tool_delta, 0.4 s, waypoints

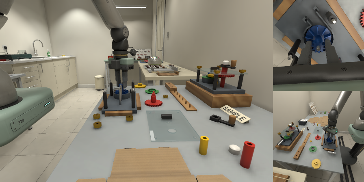R -71 153 642, 0 100 0, 82 1 -57, 26. Base. Camera 1029, 0 28 96, 100 1 0

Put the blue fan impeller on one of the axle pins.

R500500518500500500490
